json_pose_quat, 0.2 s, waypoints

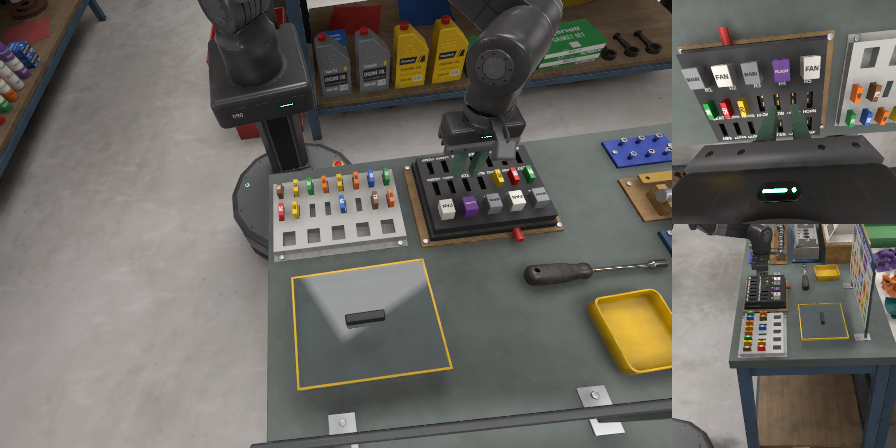R 573 345 83, 0 0 -100, -12 -99 0, 19. Base. Camera 926 82 588, -52 3 -86, 21 97 -9
{"arm": {"position": [0.573, 0.345, 0.083], "rotation": [0.001, 0.998, -0.060, -0.001], "gripper": 0.019}, "base": [0.000, 0.000, 0.000]}

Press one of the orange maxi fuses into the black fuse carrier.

{"arm": {"position": [0.567, 0.295, 0.083], "rotation": [0.002, 0.998, -0.060, 0.000]}}
